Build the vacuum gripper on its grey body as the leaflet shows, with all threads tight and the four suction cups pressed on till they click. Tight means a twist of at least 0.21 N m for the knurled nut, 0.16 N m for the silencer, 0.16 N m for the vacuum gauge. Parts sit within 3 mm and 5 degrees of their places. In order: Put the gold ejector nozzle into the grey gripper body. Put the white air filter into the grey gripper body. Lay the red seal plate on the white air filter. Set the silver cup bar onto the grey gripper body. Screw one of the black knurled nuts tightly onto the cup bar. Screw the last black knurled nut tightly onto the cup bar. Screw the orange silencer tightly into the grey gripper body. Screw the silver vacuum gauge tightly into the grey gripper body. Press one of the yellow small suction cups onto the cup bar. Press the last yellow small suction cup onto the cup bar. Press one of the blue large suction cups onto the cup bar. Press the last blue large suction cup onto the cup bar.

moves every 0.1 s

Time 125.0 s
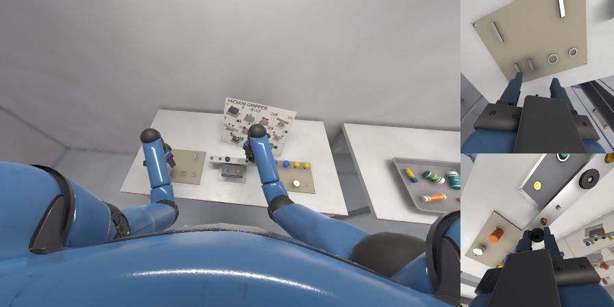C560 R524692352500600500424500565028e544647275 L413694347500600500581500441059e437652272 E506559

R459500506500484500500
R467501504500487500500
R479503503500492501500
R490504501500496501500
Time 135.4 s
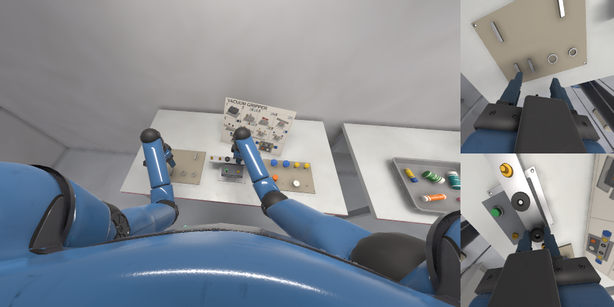C560 R511700354500600500540500591028e538644278 L413694347500600500581500441059e437652272 E506559

R499500501500552500500
R499500501500551500500
R499500501500551500500
R500500501500552500500
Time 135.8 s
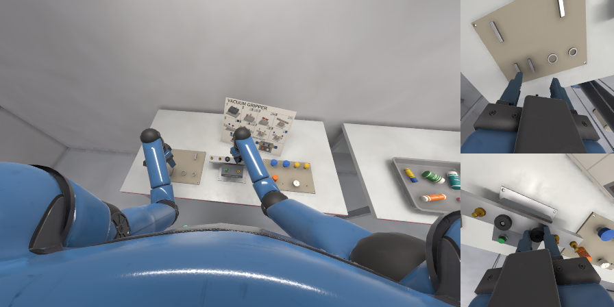C560 R511700354500600500593500537028e538644279 L413694347500600500581500441059e437652273 E506559

R500500501500552500500
R500500501500551500500
R500500501500551500500
R500500501500552500500
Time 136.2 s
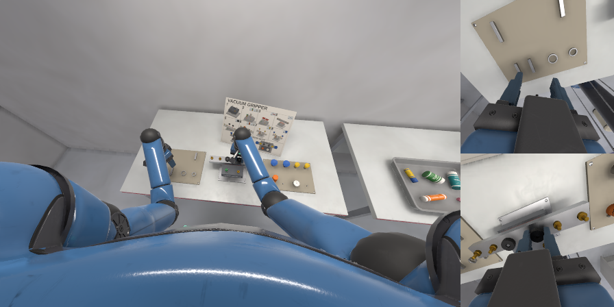C560 R511700354500600500592500460028e538644278 L413694347500600500581500441059e438652272 E506559

R500500501500552500500
R500500501500551500500
R501500501500551500500
R501500501500552500500
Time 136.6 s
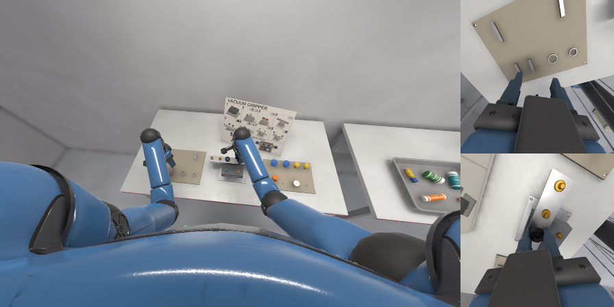C560 R511700354500600500546500411028e538644278 L413694347500600500581500441059e438652272 E506559

R501500501500552500500
R501500500500551500500
R501500500500551500500
R501500500500552500500
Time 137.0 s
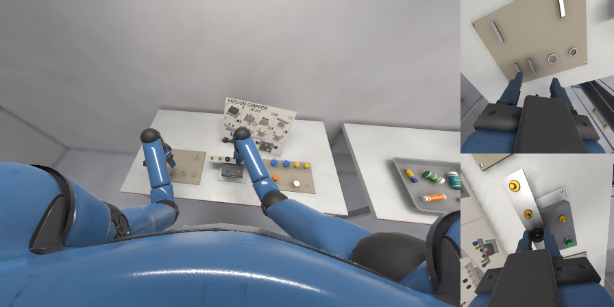C560 R511700354500600500461500408028e538644278 L413694347500600500581500441059e438652272 E506559

R501500500500552500500
R501500500500548500500
R501500500500529500500
R501500500500510500500
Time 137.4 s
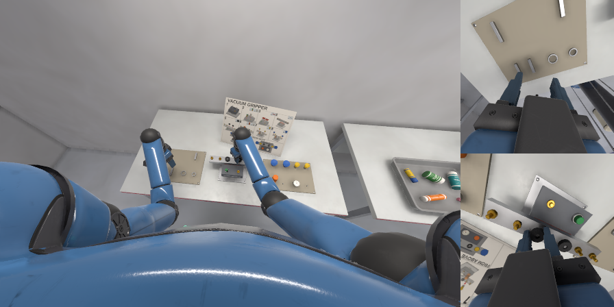C560 R511700354500600500414500450028e538644278 L413694347500600500581500441059e438652272 E506559

hold
hold
R500499499500500500510
R500499499500500500508
hold
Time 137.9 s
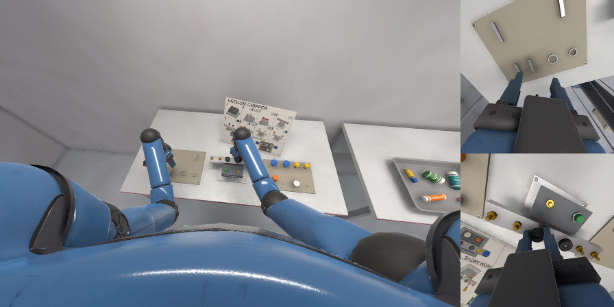C560 R511700354500600500413500451031e538644278 L413694347500600500581500441059e438652272 E506559

hold
R500500500500496500500
R500500500500478500500
R500500500500459500500
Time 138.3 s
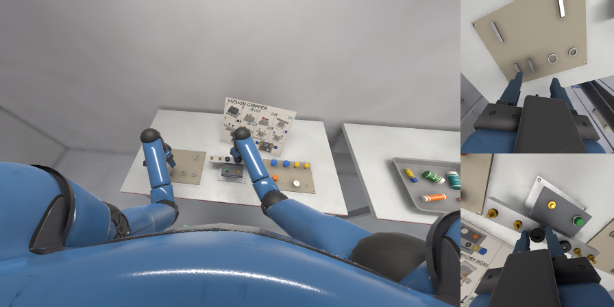C560 R511700354500600500421500439036e538644279 L413694347500600500581500441059e437652272 E506559

R500500500500451500500
R500500500500449500500
R500499500500448500500
R500499500500448500500
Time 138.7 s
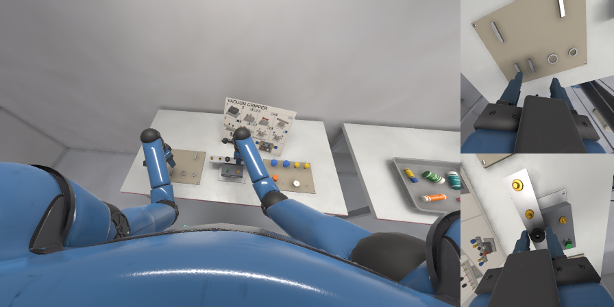C560 R511700354500600500485500401036e538644278 L413694347500600500581500441059e437652272 E506559

R500500500500449500500
R500500500500449500500
R500500500500449500500
R500500499500449500500
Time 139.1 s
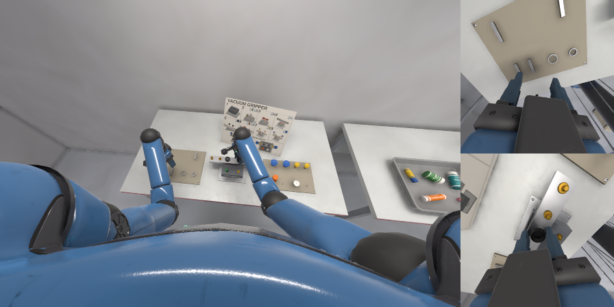C560 R511700354500600500559500419036e538644278 L413694347500600500581500441059e437652272 E506559

R500500499499448500500
R500499500499448500500
R500499500500449500500
R500500500500449500500
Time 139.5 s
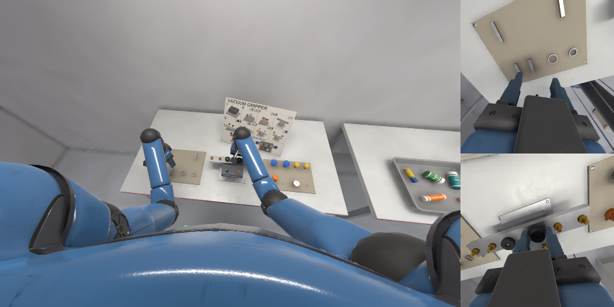C560 R511700354500600500599500484036e538644279 L413694347500600500581500441059e437652272 E506559

R500500500500448500500
R500499500500449500500
R501500499500449500500
R500500499500448500500
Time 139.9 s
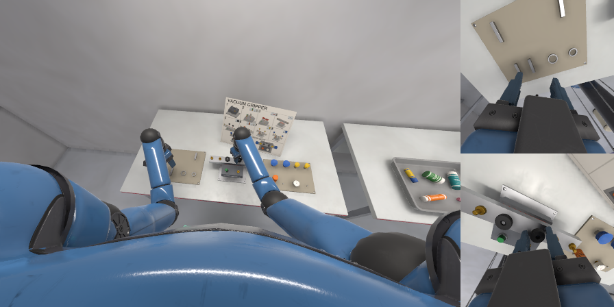C560 R511700354500600500581500558036e538644278 L413694347500600500581500441059e437652272 E506559

R500500500500449500500
R500499500500449500500
R500499500500449500500
R500500500500449500500
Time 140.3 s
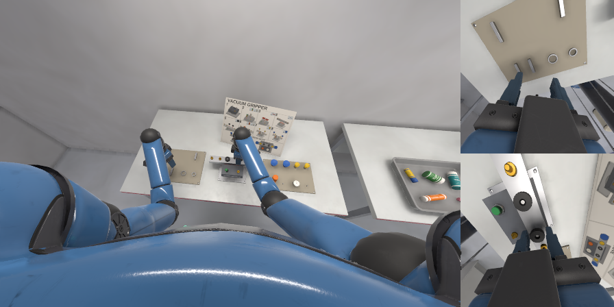C560 R511700354500600500517500599036e538644278 L413694347500600500581500441059e437652272 E506559

R500500500500448500500
R500500500500448500500
R500499500500449500500
R500499500500449500500
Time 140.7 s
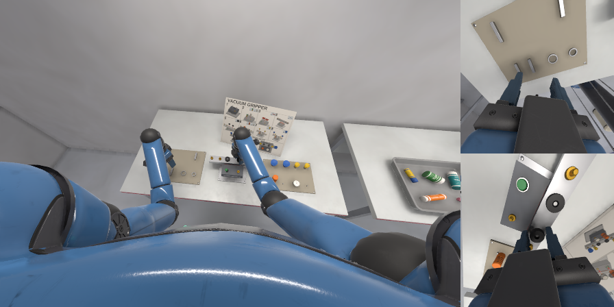C560 R511700354500600500450500587036e537644279 L413694347500600500581500441059e437652272 E506559

R500500500500449500500
R500500500500448501500
R500500499500449501500
R501500499500452500500
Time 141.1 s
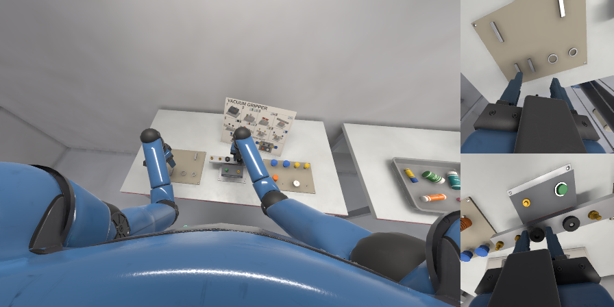C560 R511700354500600500401500517036e538644278 L413694347500600500581500441059e437652272 E506559

R500500500500470500500
R500499500500490500500
hold
R500500500
R500500500500500500464
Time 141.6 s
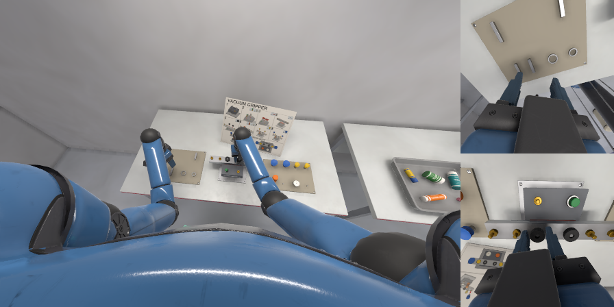C560 R511700354500600500400500490036e538644279 L413694347500600500581500441059e437652272 E506559

hold
hold
hold
hold
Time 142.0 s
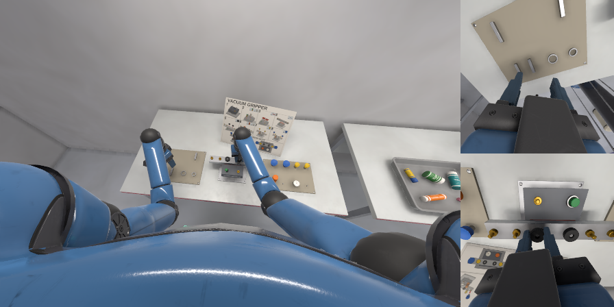C560 R511700354500600500400500490028e538644279 L413694347500600500581500441059e438652272 E506559

hold
R500500500500504500500
R500500500500522500500
R500500500500541500500
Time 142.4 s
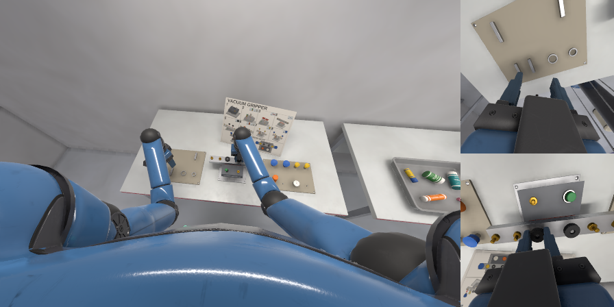C560 R511700354500600500401500513027e538644279 L413694347500600500581500441059e437652272 E506559

R500500500500550500500
R500500500500551500500
R500500500500551500500
R500500500500552500500
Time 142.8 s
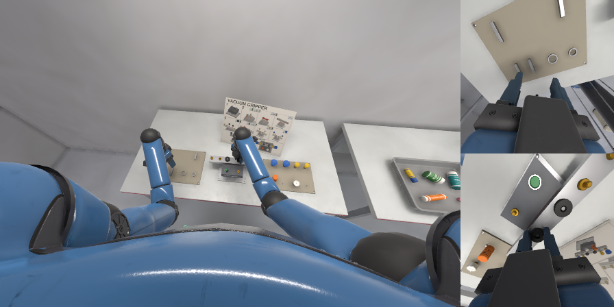C560 R511700354500600500439500579027e538644279 L413694347500600500581500441059e437652272 E506559

R500500500500552500500
R500500500500551500500
R500500500500551500500
R499500500500551500500
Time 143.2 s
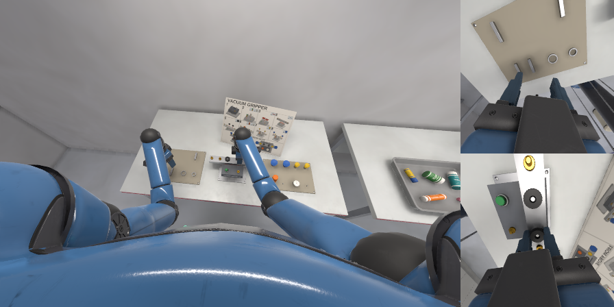C560 R511700354500600500512500599027e538644278 L413694347500600500581500441059e437652272 E506559

R499500500500551500500
R499500500500552500500
R500500501500552500500
R500500501500551500500
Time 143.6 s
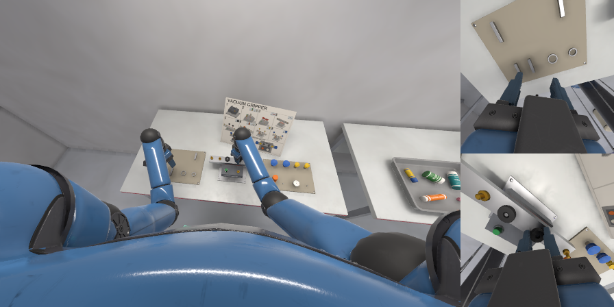C560 R511700354500600500579500562027e538644278 L413694347500600500581500441059e437652272 E506559

R500500501500551500500
R500500501500552500500
R500500501500552500500
R500500501500551500500
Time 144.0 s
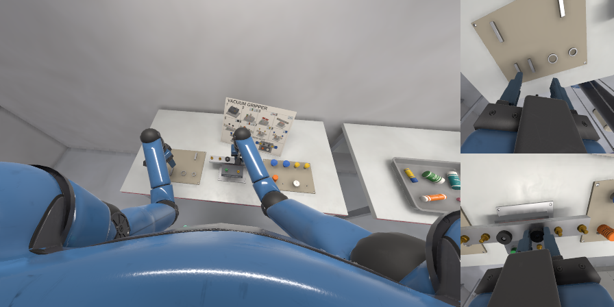C560 R511700354500600500599500488027e538644278 L413694347500600500581500441059e437652272 E506559

R500500501500551500500
R500500501500551500500
R500500501500552500500
R500500501500552500500
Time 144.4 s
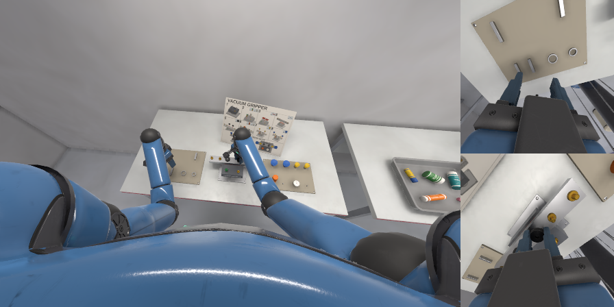C560 R511700354500600500562500422027e538644278 L413694347500600500581500441059e437652272 E506559

R500500501500551500500
R500500501500552500500
R501500500499552500500
R501500500499551500500
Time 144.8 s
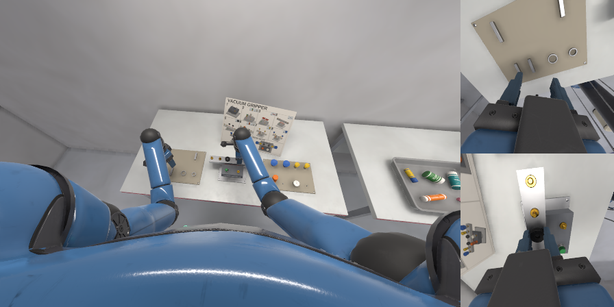C560 R511700354500600500499500400027e538644278 L413694347500600500581500441059e437652272 E506559

R501500500500551500500
R500500500500551500500
R500500500500551500500
R500500500500548500500
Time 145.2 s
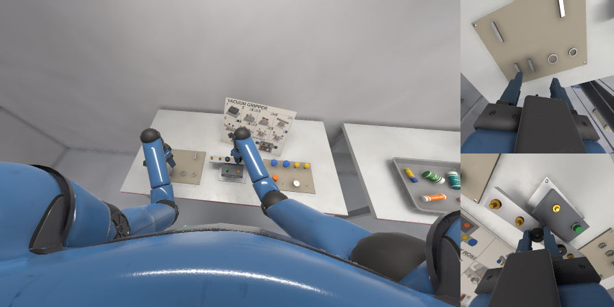C560 R511700354500600500423500436027e538644278 L413694347500600500581500441059e437652272 E506559

R500500500500530500500
R500500500500511500500
hold
hold
R500500500500500500510
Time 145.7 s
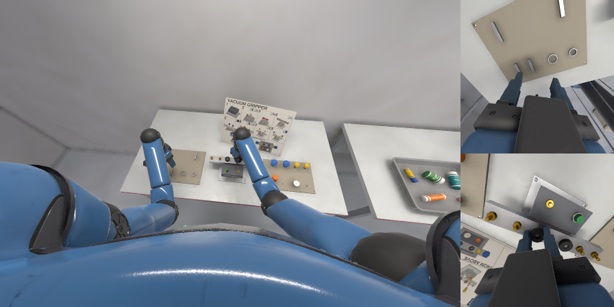C560 R511700354500600500413500451027e538644278 L413694347500600500581500441059e437652272 E506559

R500500500500500500508
hold
hold
R500500500500496500500
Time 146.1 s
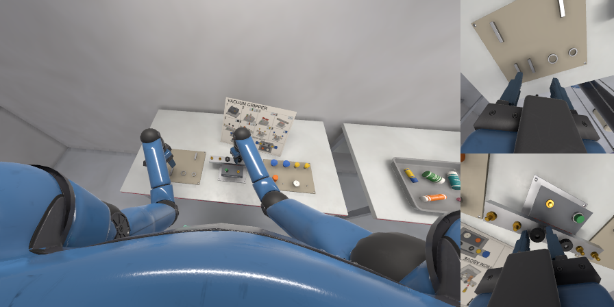C560 R511700354500600500413500451036e538644278 L413694347500600500581500441059e437652272 E506559

R500499500500478500500
R500499499500459500500
R500500499500450500500
R501500500500449500500
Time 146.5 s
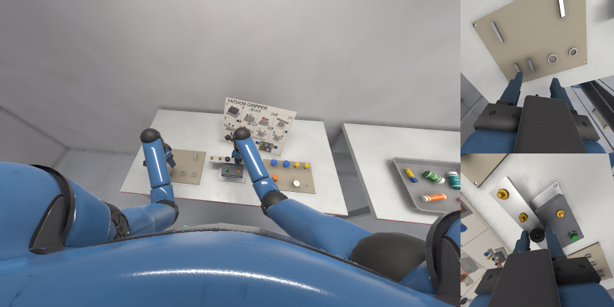C560 R511700354500600500457500410035e538644278 L413694347500600500581500441059e437652272 E506559

R500500500500448500500
R500499500500448500500
R500500500500449500500
R500500500500449500500
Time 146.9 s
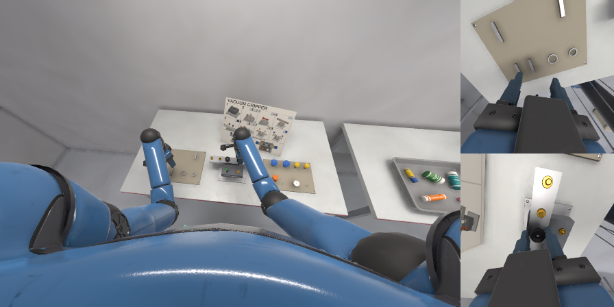C560 R511700354500600500533500406035e538644278 L413694347500600500581500441059e437652272 E506559

R500500500500449500500
R500499499500449500500
R500499499500449500500
R500500500500448500500
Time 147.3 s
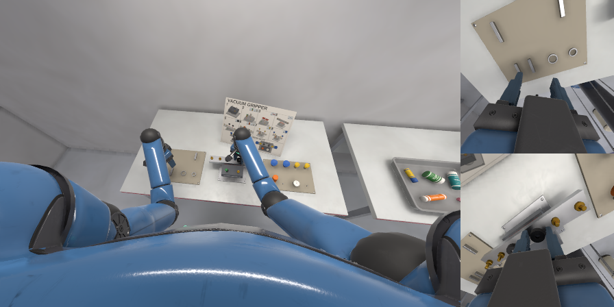C560 R511700354500600500590500456035e538644278 L413694347500600500581500441059e437652272 E506559

R500500500500448500500
R500500500500449500500
R500500500500449500500
R500499500500449500500
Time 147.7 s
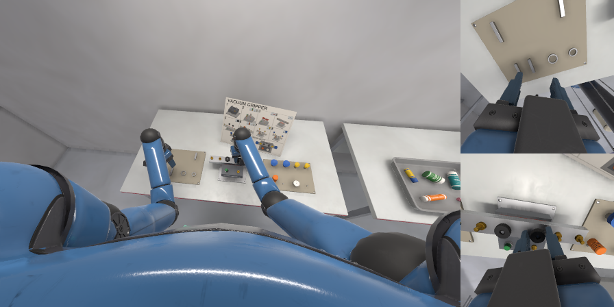C560 R511700354500600500595500533035e538644278 L413694347500600500581500441059e437652272 E506559

R500499500500449500500
R500500500500448500500
R501500500500448500500
R501499500500448500500
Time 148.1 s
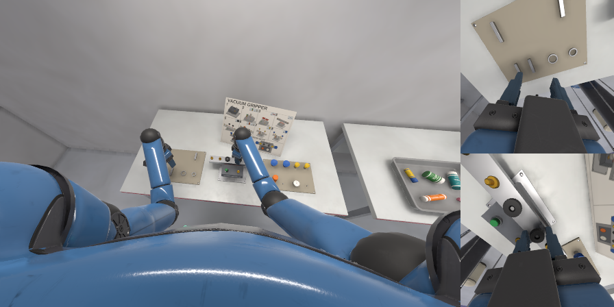C560 R511700354500600500544500590035e538644278 L413694347500600500581500441059e437652272 E506559

R500499499500449500500
R500500499500449500500
R500500500500448500500
R500500500501448500500
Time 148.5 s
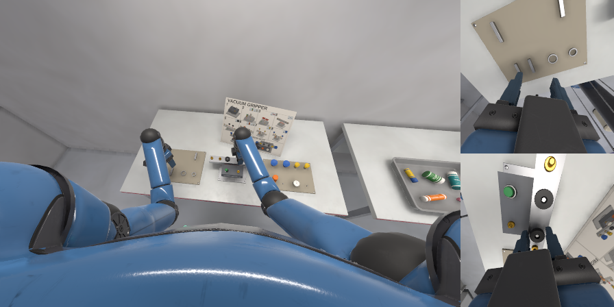C560 R511700354500600500467500595035e538644279 L413694347500600500581500441059e437652272 E506559

R500500500501449500500
R500500499500449500500
R500499500500449500500
R500500500500449500500
